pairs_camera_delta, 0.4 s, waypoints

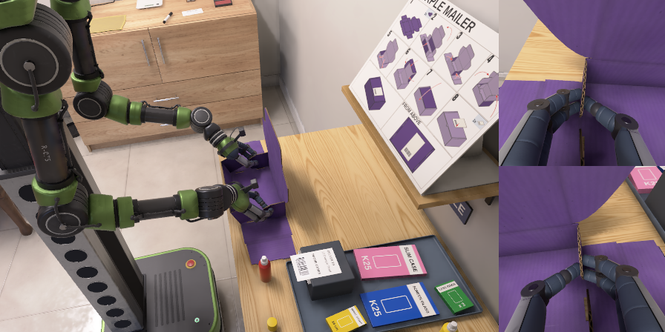R 53 136 1168, 76 40 52, 14 67 -73, 0, tips 0 -7 141, 12 7 144, -12 7 143. L 18 -18 1342, 76 40 51, 14 67 -73, 0, tips 0 7 144, 12 -7 145, -12 -7 147. Base. Camera 945, -8 -73 -68

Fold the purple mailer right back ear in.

R: position x=+6 y=-3 z=+4 rotation rx=+0.1 ry=-0.1 rz=+0.1 thumb thumb_x=+0 thumb_y=+17 thumb_z=-8 index index_x=+0 index_y=-12 index_z=-5 middle middle_x=+0 middle_y=-15 middle_z=-7 | L: position x=+3 y=-3 z=+4 rotation rx=-0.3 ry=-0.8 rz=+1.0 thumb thumb_x=+0 thumb_y=-24 thumb_z=-15 index index_x=+0 index_y=+18 index_z=-9 middle middle_x=+0 middle_y=+23 middle_z=-12 | base forward=+0 left=+0 turn_left=+0.0
